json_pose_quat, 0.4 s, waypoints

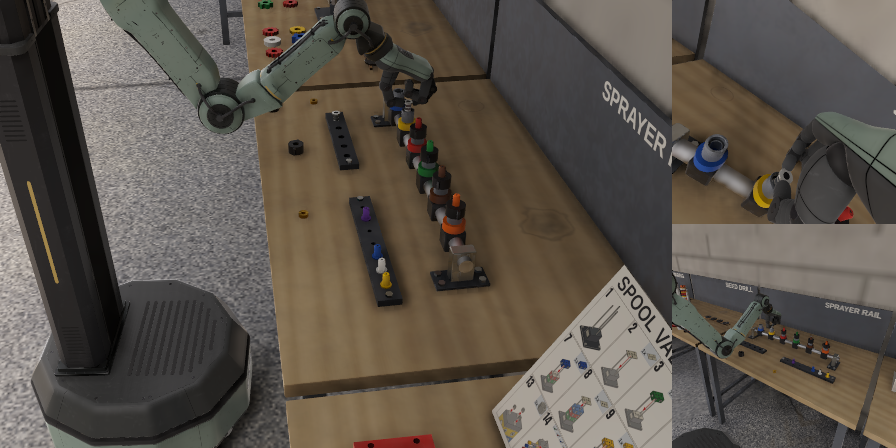R 702 16 922, 5 4 -100, 100 8 5, 6, tips 22 37 129, 24 71 130, 8 53 76, -13 51 68. Base. Camera 502 -1509 1685, 2 82 -58, 100 -3 -1
{"arm": {"position": [0.702, 0.016, 0.922], "rotation": [0.003, 0.678, 0.735, 0.030], "gripper": 0.006, "thumb": [0.022, 0.037, 0.129], "index": [0.024, 0.071, 0.130], "middle": [0.008, 0.053, 0.076], "ring": [-0.013, 0.051, 0.068]}, "base": [0.000, 0.000, 0.000]}

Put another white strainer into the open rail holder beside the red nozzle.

{"arm": {"position": [0.703, 0.016, 0.912], "rotation": [0.004, 0.678, 0.735, 0.030], "gripper": 0.000, "thumb": [0.023, 0.042, 0.127], "index": [0.025, 0.066, 0.128], "middle": [0.008, 0.053, 0.077]}}
